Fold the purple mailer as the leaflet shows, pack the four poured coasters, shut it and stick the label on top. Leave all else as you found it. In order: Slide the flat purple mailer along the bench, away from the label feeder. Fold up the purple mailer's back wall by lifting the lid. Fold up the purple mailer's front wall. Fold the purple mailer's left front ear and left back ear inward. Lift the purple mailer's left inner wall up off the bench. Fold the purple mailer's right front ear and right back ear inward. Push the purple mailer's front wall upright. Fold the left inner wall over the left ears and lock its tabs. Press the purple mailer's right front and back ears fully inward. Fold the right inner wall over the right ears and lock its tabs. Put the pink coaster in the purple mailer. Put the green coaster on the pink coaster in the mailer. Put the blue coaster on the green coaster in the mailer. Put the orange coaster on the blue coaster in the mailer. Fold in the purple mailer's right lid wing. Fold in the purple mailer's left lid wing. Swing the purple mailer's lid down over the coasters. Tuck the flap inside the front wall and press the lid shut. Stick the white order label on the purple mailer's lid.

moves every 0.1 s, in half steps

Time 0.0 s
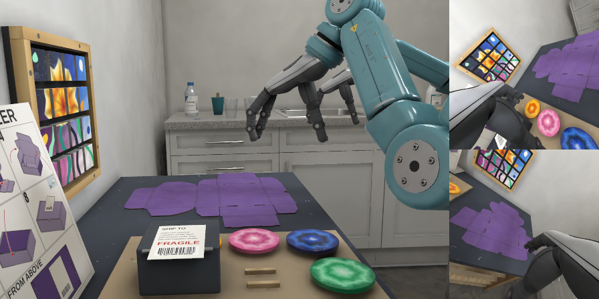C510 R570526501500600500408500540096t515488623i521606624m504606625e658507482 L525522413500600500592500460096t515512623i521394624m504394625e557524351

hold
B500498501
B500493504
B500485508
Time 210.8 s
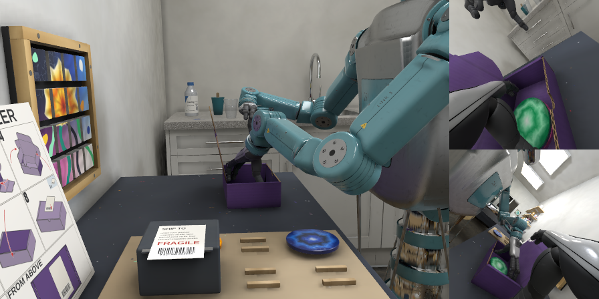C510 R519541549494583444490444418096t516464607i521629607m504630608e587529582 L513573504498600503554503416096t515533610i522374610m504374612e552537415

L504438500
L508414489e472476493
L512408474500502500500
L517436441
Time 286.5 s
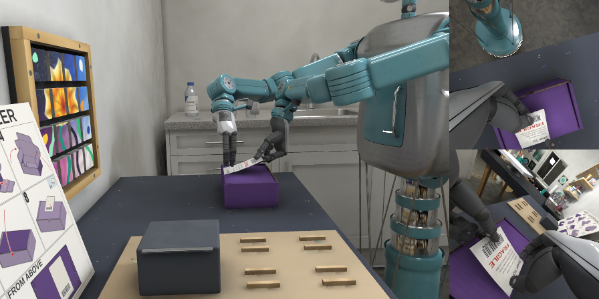C510 R501554507500600501503501400038t515520624i521573625m504573625e550507578 L522553509423544454460410482000t515459624i517449625m506455563e568501463

R500534500
R500528500
R500516500
hold
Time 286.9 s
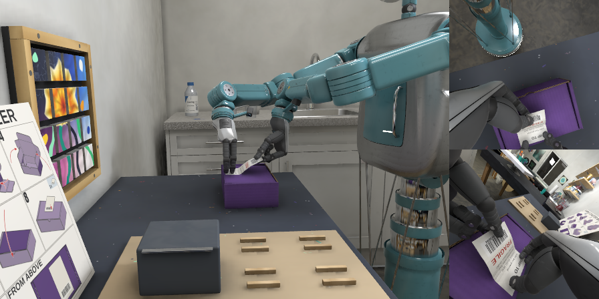C510 R501558507499600500503500400038t515520624i521572625m504572625e550508577 L522553508422544454460410482000t515459624i517449625m506455563e568501463

Rm500502501
Ri500502500
Rt500501500 Lt503491497i502510497
Rm500503501 Lt501497499i501503499
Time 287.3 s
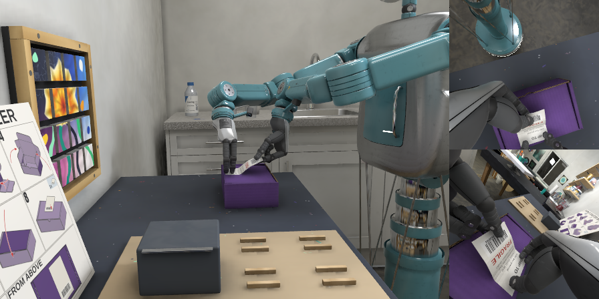C510 R500558507499600500503500400038t515520624i521573625m504572625e550508577 L522553508422544454460410482000t515459624i517449625m506455563e568501463

Lt500501500i500499500
Lt500501500i499498500
Rt499501500m500503501 Lt500501499i499497500
Lt500501499i499496500
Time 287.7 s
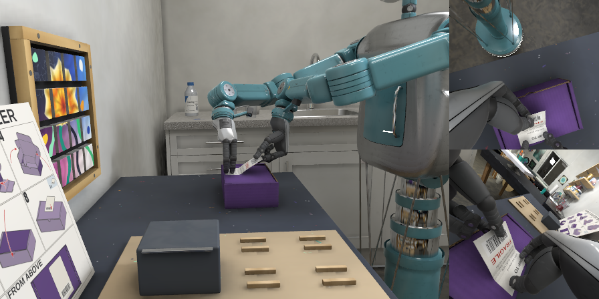C510 R500558507499600500503500400038t515520624i521573625m504572625e550508577 L522553508422544454460410482000t515463624i517450625m506455563e568501463

Ri500502501m500504502 Lt500504500i498489501m500501502
Rt499502501 Lt500511500i498481499m500501505
R501514502499500498500 Lt500509500i498480497m500500506
Rt499502500 Lt500504500i498483497
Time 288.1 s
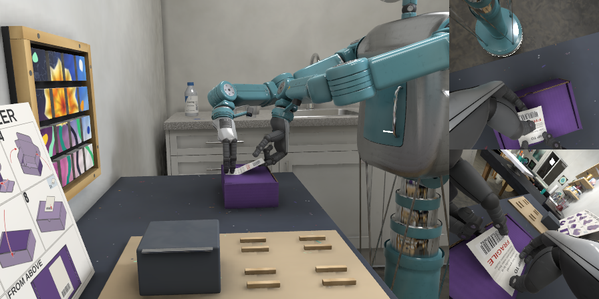C510 R501558507499600499503499400038t515520625i521573626m504572625e550508577 L522553508422543454460410482011t515471624i515434625m506455567e568501463

Rm499505501 Li499490498m500499504
Ri500500499 Lm500500502
Ri500499499 Li500500501m500501504
Li500503501m500502504
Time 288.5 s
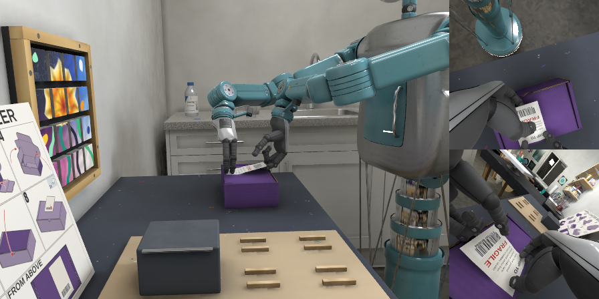C510 R501558507499600499503499400040t515520625i521574625m504574625e550508577 L522553508422543454460410482015t515471624i514425623m506455571e568501463

Li500505501m500501503
Rt500503500m500502502 Li500506501
Li500506501
L506500499i500505501
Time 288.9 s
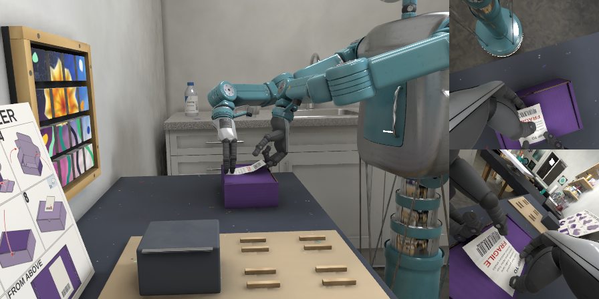C510 R501558507499600499503499400040t515519625i521574625m504574625e550508577 L522553509422544454460410482012t515471624i515431625m506457574e568501463

L513500499i500505500
Rt500504499 L517502499i500504500
Rm500502501 L522500501i501505500
Rt499504499 L527498501i501505499
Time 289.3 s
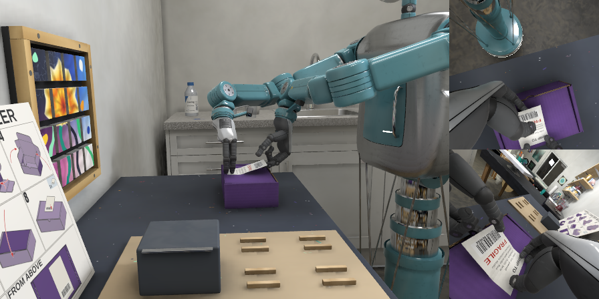C510 R500558507499600499503499400037t516522624i521574625m504574626e550508577 L525553508422543454460410482010t515471624i515434626m506456574e568502462

Rm500502501 L526498499
R500514504t498499500 L529500495501500502500
L528500494i499499500
Rt498498500m500501501 L519500493499498503500i499498500
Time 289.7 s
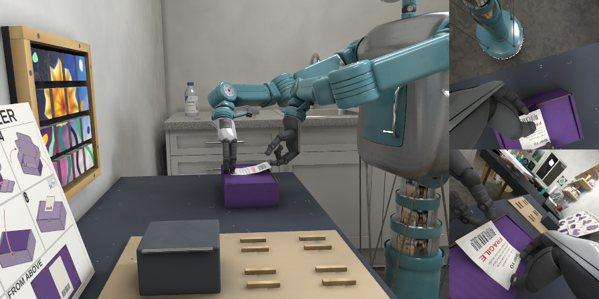C510 R500558507499600499503499400035t516524624i521574625m504574625e551509577 L531553508422543455461410482009t515471624i515437625m506456574e569503460

Rt498497500
Rt498496501 Li500499500
hold
Rt498496501 L498502501
Rt498495501
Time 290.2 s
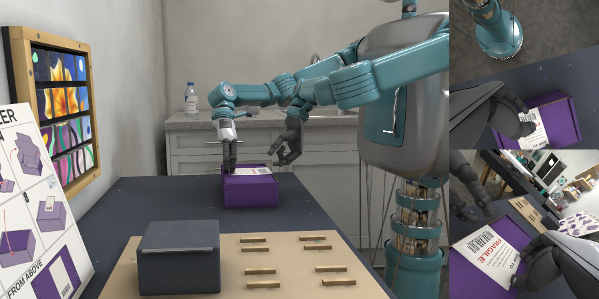C510 R500558507499600499503499400035t515523624i521574625m504573625e551508577 L532553507422542454462409482009t515471624i515436625m506456574e569503460

Rt498494501
L496502502
Rt498493501
hold
Rt498493501
Rt498492501
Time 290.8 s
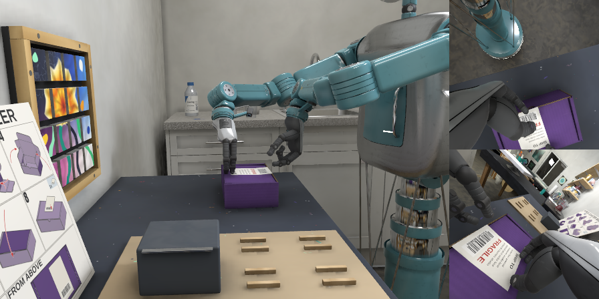C510 R500558507499600499503499400036t515522624i521574625m504573626e551508577 L532553507422542454462409482009t515471624i515436625m506456574e569503460

R501508506
R502498508
R511492508
R522492505t500501500
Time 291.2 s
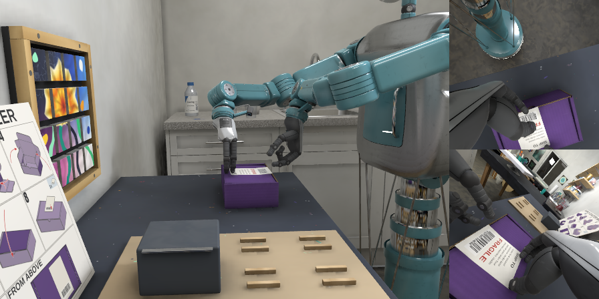C510 R501558508500600500503500400044t514515625i521574625m504575626e550509579 L531553508422542454462409482009t515471624i515436625m506456574e569503460

R526496503t501504499m500499499e500506529
R518504500t501505499m500498499
R509510500
R504514500
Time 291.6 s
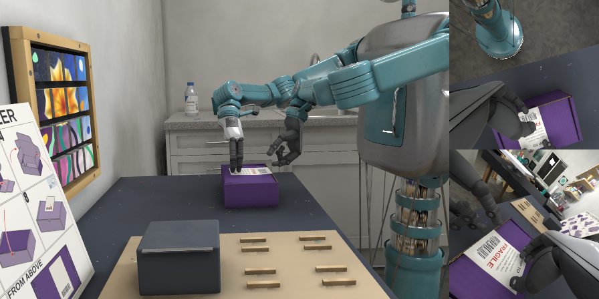C510 R505558508500600500503500400039t514520624i521574625m504574625e551510583 L532553508422542454462409482009t515471624i515436625m506456574e569503460

R501510502
R498508501 L500502500
R496508502
R492508502t501503500i500499500m500499500
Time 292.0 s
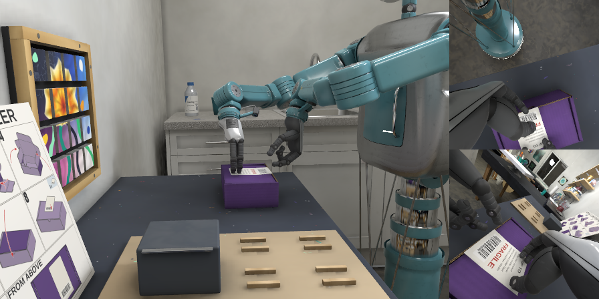C510 R505559508500600499503499400038t515520624i521574625m504573625e551510582 L532553508422542454462409482009t515471624i515436625m506456574e569503460

R489508501t501508499i500495500m500498500
R487508501t500513498i500492499m500496499
R489508501t499511498
R489508501t499504499i500498499m500499500
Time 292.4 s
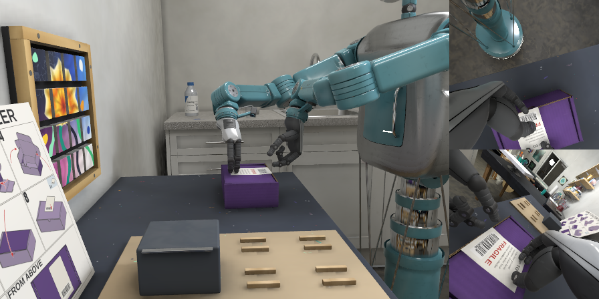C510 R503559508500600499503499400024t516530623i521567624m504569624e551510581 L532553507422542454462409482009t515471624i515436625m506456574e569503460

R490506502t499498501i500502501m500502501
Rt499495501i500504501
R496506502t499494501i500504501m500503501
Rt499494501
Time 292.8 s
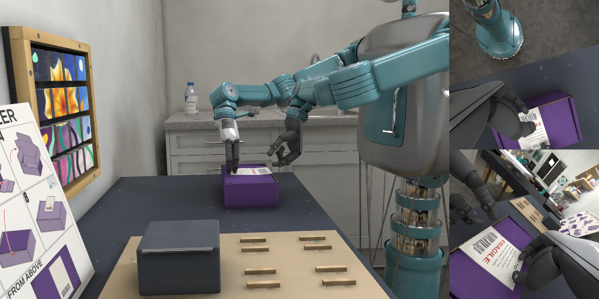C510 R502559508500600499503499400025t516529623i521568625m504570624e551509580 L532553508422542454462409482009t515471624i515436625m506456574e569503460

Rt499494501i500504500
R499502503 L501502497
R502490504t499495501i500503501m500502501 L503508492
R510486511498500501500t499495501 L506512489
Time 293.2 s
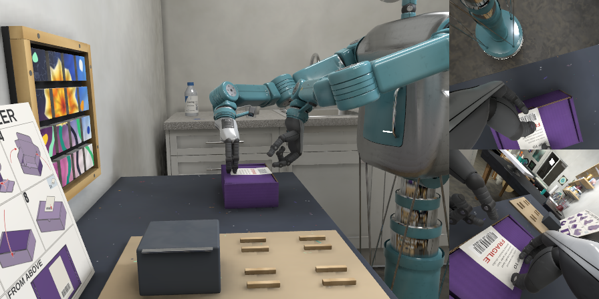C510 R502558508500600500503500400033t515524624i521572625m504572625e550509580 L532554507422542454462409482009t515471624i515436625m506456574e569503459

R526488523494500501500t500496501i500502501 L506512489
R539496537490500498500i500501500m500501500 L504512489
R546500540488500499500 L501510493
R537504531491500500500 L499510494
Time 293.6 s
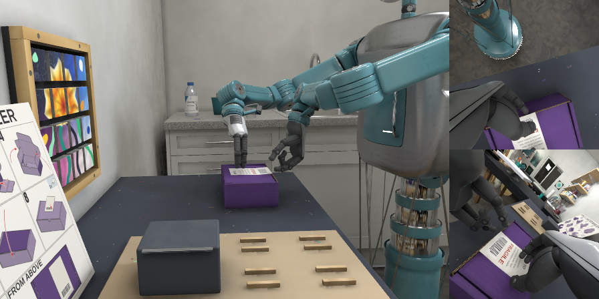C510 R509556514500600494503494400038t515520625i521573625m504573625e553514594 L533556505422542454462409482009t515471624i515436625m506456574e570504457

R520512515 L497508495
R506516504 L496506495
R500518500 L495504498
R500514500 L493502499
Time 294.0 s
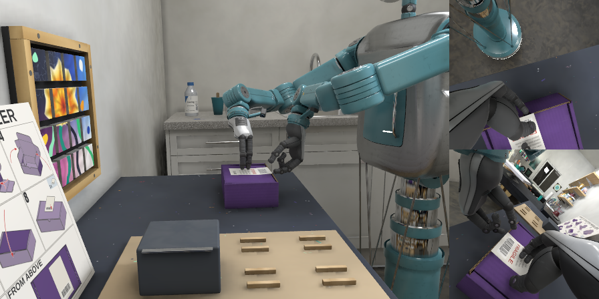C510 R512558516499600492503492400038t516520625i521573625m504573625e555517597 L532557504422542454462409482009t515471624i515436625m506456574e570505457

L493500499
L491500500
L491500500
L491500500
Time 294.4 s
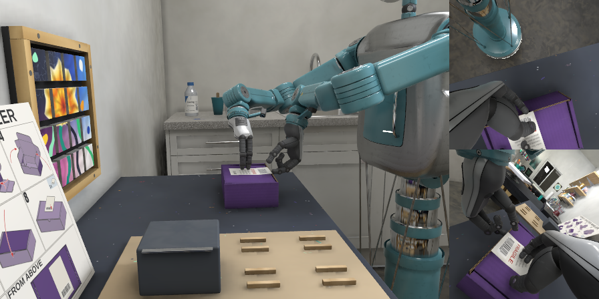C510 R512558516499600492503492400038t515520625i521573625m504573625e555516597 L531557504422542454462409482009t515471624i515436625m506456574e570505457

Rt499500500 L491500500
L488500499
L487500500
Rt501500500 L489500501
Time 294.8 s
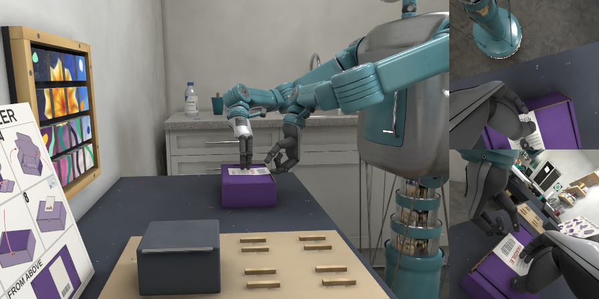C510 R512558516499600492503492400038t514520624i521573625m504573625e555516597 L529557504422542454461409482009t515471624i516436625m506456574e570504457

Li499499501
Li499498501
Rt502500500
hold
R502508499t503494500i500506500m500506500 L496502500
R502496499t503486500i500512500m500511500 L497502499
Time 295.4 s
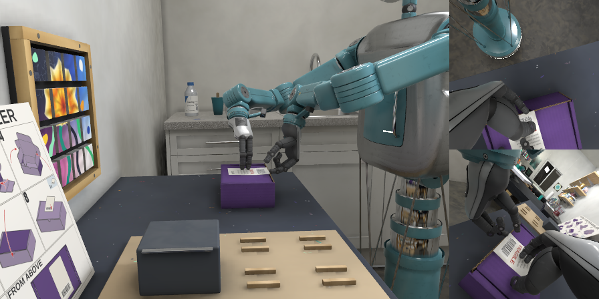C510 R512558516499600492503492400040t514520624i521574625m504575625e555517597 L529557504422542454461409482009t515471624i516436625m506456574e570504457

R501492497499500498500t503479500i500516500m500516500 L499502498
R498492492502500499500t501477500i500517500m500517500 L504500498i499498500
R498496486t499483500i500514500m500517500 L506500499
R496498486504502500500t499492500i500511500 L505502497
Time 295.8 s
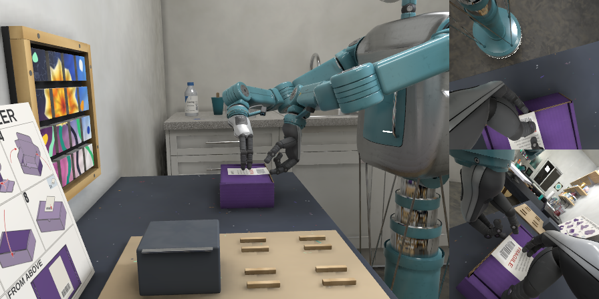C510 R512557514500600493503493400086t516494624i521595626m504595626e554516595 L530557504422542454462409482010t515471624i515434626m506456574e570504457

R497500488504504500500 L504502498i500501500
R498500486504502500500 L504502498
R498500486504502500500
R497500488504502500500 L501504497
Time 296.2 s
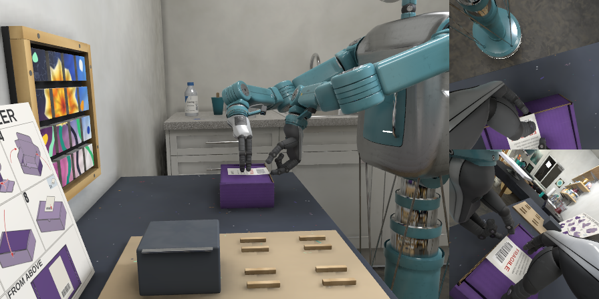C510 R511557512500600497501497400093t515492624i521601626m504601626e553514592 L530558503422542454462409482010t515471624i515435626m506456574e570505456

R499500487504502500500
R498500486504502500500 L500504500
R498504490
R499510494 L498502501
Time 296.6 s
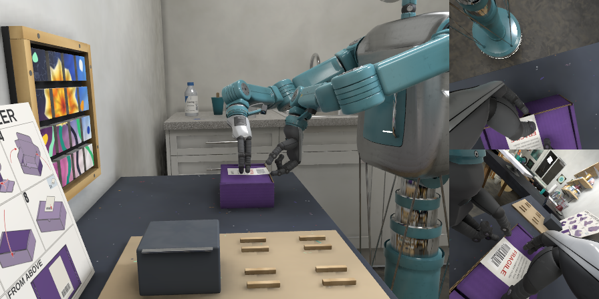C510 R511557509500600500500500400093t515492624i521601626m504601626e552513589 L530558503422542454462409482010t515471624i515435626m506456574e570505456

R501514497
R499516498 L497500499
R500514500 L496500500
L493500499
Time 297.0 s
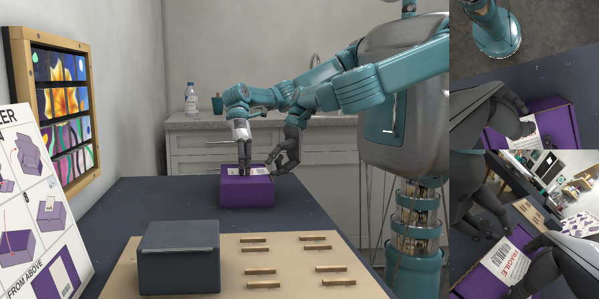C510 R511559509500600499500499400093t515492624i521601626m505600625e553514588 L530558503422542454462409482010t515471624i515435626m506456574e570505456

Rm499502500 L491500500
L491500500
Rm499503501 L491500500
L491500500
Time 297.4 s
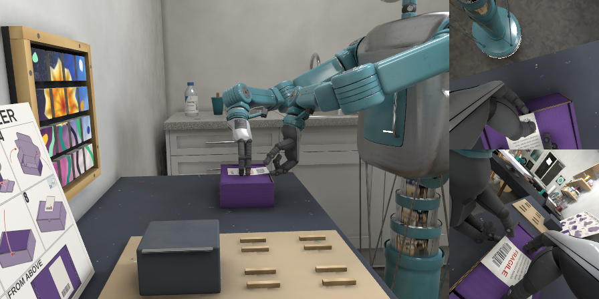C510 R511559509499600498500498400093t515492624i521601626m504600625e553515589 L529558503422542454461409482010t515471624i515435626m506456574e570505457

L488500499
L487500500
hold
Rm502502500 L493500499
